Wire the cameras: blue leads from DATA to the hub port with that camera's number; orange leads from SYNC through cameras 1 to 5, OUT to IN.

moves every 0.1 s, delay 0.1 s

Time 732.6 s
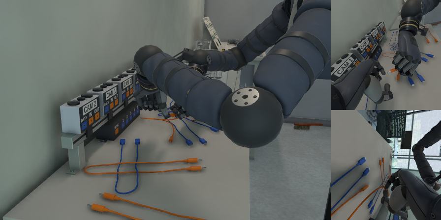C518 R509580478432569476533500406000t517536606i519555608m507544567r490542560l479540554e574552577 L499573461527595516537505407016t517475606i517431608m507456574r490460566l479461559e537539365

R493507500500516498500 L485490445498500502500
R481511498501523497500 L485492445498500502500
R471514496501525497500 L485493445498500502500
R465517496500525498500 L485494445498501502500
R463519498500522498500t501503499i501497498 L485495445499501503500
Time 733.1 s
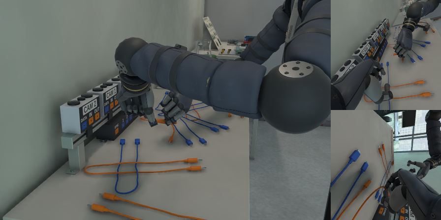C518 R497586478431573503496500400000t517536606i519555608m507544567r490542560l479540554e576563563 L491569431523597512537503407016t517475606i517431608m507456574r490460566l479461559e547527351

R463520500500519498500i501496498m500500499r500500499l500500499 L485496445499500503500
R468517502500514499500t501504498m500500498r500500498l500501498 L486496445498500502500
R478513502500508500500t500505498m500500497r500501498 L486496445498500502500
R487508502500504500500i500495498r500501498l500501498 L486497446498500502500
R493504502m500501498r500501498 L487497448498500502500
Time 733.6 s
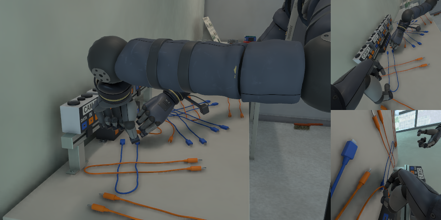C518 R484595479436575517474500403000t517536606i519555608m507544565r490542558l478541552e573567551 L483567401518598510537503407016t517475606i517431608m507456574r490460566l479461559e554518345

R496502501i501495497 L490498457498500502500
L493499470498500502500
L496499483
L498499493499500501500
hold
